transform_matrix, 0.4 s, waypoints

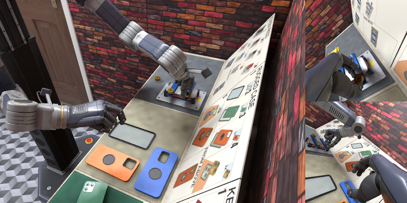R 437 -140 142, 39 35 -85, 63 56 53, 37, tips 15 20 125, 24 73 125, 6 73 125, -10 40 66, -21 39 59. L 559 170 68, 0 0 -100, -1 -100 0, 17, tips 15 -30 124, 24 -63 125, 6 -62 124, -10 -40 63, -21 -39 57. Base. Camera 755 -508 635, -34 67 -66, 90 42 -3
right matrix: -0.665 0.635 0.393 0.437 0.746 0.564 0.352 -0.140 0.002 0.528 -0.849 0.142; gripper: 0.037; thumb: 0.015 0.020 0.125; index: 0.024 0.073 0.125; middle: 0.006 0.073 0.125; ring: -0.010 0.040 0.066; little: -0.021 0.039 0.059
left matrix: 1.000 -0.006 0.001 0.559 -0.006 -1.000 0.000 0.170 0.001 0.000 -1.000 0.068; gripper: 0.017; thumb: 0.015 -0.030 0.124; index: 0.024 -0.063 0.125; middle: 0.006 -0.062 0.124; ring: -0.010 -0.040 0.063; little: -0.021 -0.039 0.057
base: 0.000 0.000 0.000

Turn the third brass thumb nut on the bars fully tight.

right matrix: -0.660 0.640 0.393 0.437 0.751 0.562 0.346 -0.139 0.001 0.524 -0.852 0.143; thumb: 0.014 0.020 0.125; ring: -0.010 0.041 0.066
left matrix: 0.791 -0.612 -0.003 0.560 -0.612 -0.791 0.001 0.170 -0.003 0.001 -1.000 0.068; gripper: 0.002; thumb: 0.018 -0.054 0.115; index: 0.022 -0.051 0.121; middle: 0.006 -0.052 0.121; ring: -0.010 -0.040 0.059; little: -0.021 -0.040 0.054
